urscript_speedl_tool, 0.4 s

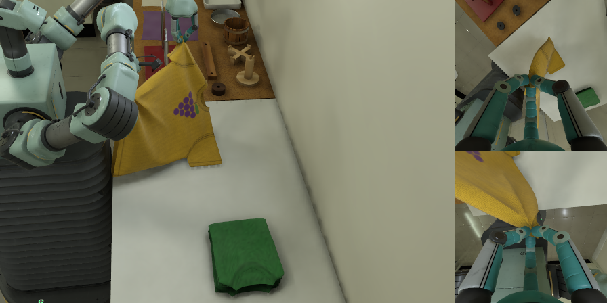R -225 864 1049, 0 100 0, -45 1 -89, 2, tips 0 -9 146, 8 4 146, -8 3 147. L -90 841 1331, 0 100 0, 100 0 6, 1, tips 0 7 147, 7 -5 148, -9 -5 146. Base. Camera 1995, 5 71 70, 100 -6 0

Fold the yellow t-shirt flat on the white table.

speedl(in_tool([0.033, 0.036, -0.113, -0.01, 0.00, -0.45]), a=5) # right
rq_move(170) # right
set_thumb([0.000, 0.000, 0.000]) # right
set_index([0.000, 0.000, 0.000]) # right
set_middle([0.000, 0.000, 0.000]) # right
speedl(in_tool([0.008, -0.118, -0.127, -0.02, 0.01, -0.45]), a=5) # left
rq_move(162) # left
set_thumb([0.000, 0.000, 0.000]) # left
set_index([0.000, 0.000, 0.000]) # left
set_middle([0.000, 0.000, 0.000]) # left
set_base([0.000, 0.000, 0.000])
